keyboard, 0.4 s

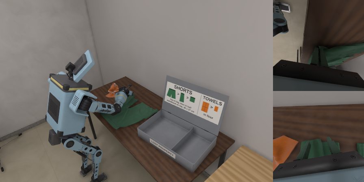R -163 1201 1844, 39 70 59, 84 0 -55, 55. L -518 1231 1607, 55 82 -13, 67 -35 66, 4. Base. Camera 1267, -5 53 85, 100 9 0

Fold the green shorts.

R> d9 f30 w10 L> z2
